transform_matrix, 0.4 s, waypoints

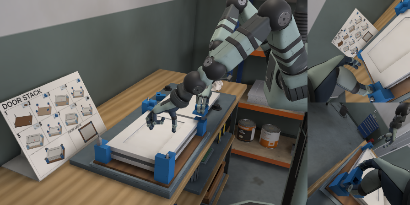R 381 65 159, 1 0 -100, 28 96 1, 46, tips 14 9 104, 20 68 106, 5 68 105, -8 37 47. L 509 375 216, 0 0 -100, -99 11 0, 63, tips 12 -1 105, 20 -76 105, 5 -77 106, -8 -33 55. Base. Camera 381 1291 716, 16 -90 -41, -98 -19 3
right matrix: -0.959 0.282 0.015 0.381 0.282 0.959 0.004 0.065 -0.013 0.008 -1.000 0.159; gripper: 0.046; thumb: 0.014 0.009 0.104; index: 0.020 0.068 0.106; middle: 0.005 0.068 0.105; ring: -0.008 0.037 0.047
left matrix: -0.113 -0.994 -0.002 0.509 -0.994 0.113 -0.003 0.375 0.003 0.002 -1.000 0.216; gripper: 0.063; thumb: 0.012 -0.001 0.105; index: 0.020 -0.076 0.105; middle: 0.005 -0.077 0.106; ring: -0.008 -0.033 0.055
base: 0.000 0.000 0.000

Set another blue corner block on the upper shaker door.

right matrix: -0.959 0.282 0.016 0.381 0.282 0.959 0.004 0.065 -0.014 0.008 -1.000 0.144; gripper: 0.032; thumb: 0.015 0.033 0.100; index: 0.019 0.056 0.103; middle: 0.005 0.056 0.102
left matrix: -0.113 -0.994 -0.002 0.509 -0.994 0.113 -0.002 0.375 0.002 0.002 -1.000 0.216; thumb: 0.012 -0.002 0.105; middle: 0.005 -0.076 0.106; ring: -0.008 -0.034 0.055
